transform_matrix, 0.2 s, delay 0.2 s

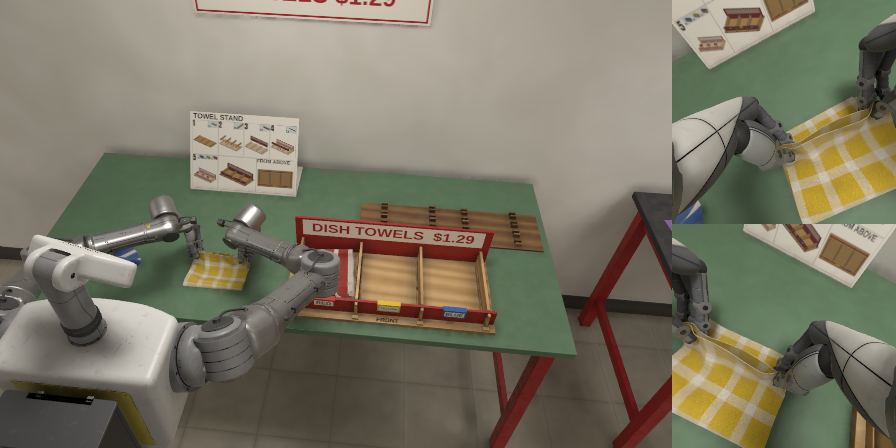R 698 -84 48, -32 21 -92, 94 0 -33, 0, tips 17 40 135, 25 53 135, 6 54 137, -11 52 132. L 698 68 50, -33 -21 -92, -94 1 33, 0, tips 17 -41 135, 27 -53 135, 6 -53 136, -11 -51 131. Base. Camera -453 -502 1363, 71 6 -70, 10 -99 1
right matrix: 0.074 0.943 -0.324 0.698 0.977 -0.004 0.213 -0.084 0.200 -0.333 -0.922 0.048; gripper: 0.000; thumb: 0.017 0.040 0.135; index: 0.025 0.053 0.135; middle: 0.006 0.054 0.137; ring: -0.011 0.052 0.132
left matrix: 0.059 -0.944 -0.326 0.698 -0.978 0.010 -0.206 0.068 0.198 0.331 -0.923 0.050; gripper: 0.000; thumb: 0.017 -0.041 0.135; index: 0.027 -0.053 0.135; middle: 0.006 -0.053 0.136; ring: -0.011 -0.051 0.131
base: 0.000 0.000 0.000

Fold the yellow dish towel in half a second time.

right matrix: 0.089 0.926 -0.366 0.709 0.976 -0.007 0.218 -0.085 0.199 -0.377 -0.905 0.040; thumb: 0.018 0.061 0.127; index: 0.022 0.042 0.132; middle: 0.006 0.045 0.132
left matrix: 0.066 -0.929 -0.365 0.708 -0.980 0.009 -0.200 0.068 0.190 0.371 -0.909 0.041; thumb: 0.018 -0.052 0.132; index: 0.024 -0.046 0.133; middle: 0.007 -0.049 0.134
